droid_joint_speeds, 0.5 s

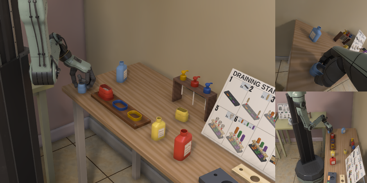R joints -120 5 88 -37 -96 92, -28 430 35, 0 0 -100, 91 42 0, 38, tips 19 25 149, 30 82 150, 8 82 150, -13 48 79. Torso joints 766. Base. Camera 962 -1043 983, -37 79 -49, 90 43 2

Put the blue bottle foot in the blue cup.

[0.00, 0.00, 0.07, 0.00, -0.05, -0.04, 0.82, 0.004, 0.041, -0.010, -0.001, -0.017, -0.004, 0.000, -0.014, -0.007, 0.000, 0.001, -0.012, 0.000, 0.000, 0.000, 0.000]
